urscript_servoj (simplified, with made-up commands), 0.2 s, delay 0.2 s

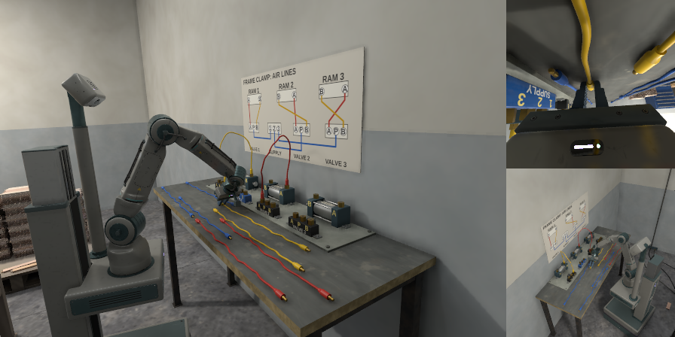R joints 16 21 26 114 43 62 56, 452 197 16, -21 69 -69, -96 -28 0, 13. Torso joints 289. Base. Camera 242 -1088 429, 27 94 -20, 96 -29 -4
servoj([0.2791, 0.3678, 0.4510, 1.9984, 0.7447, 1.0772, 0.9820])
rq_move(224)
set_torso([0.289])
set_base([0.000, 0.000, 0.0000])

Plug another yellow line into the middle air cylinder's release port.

servoj([0.2841, 0.2594, 0.4625, 1.9440, 0.7184, 1.0840, 0.9178])
rq_move(254)
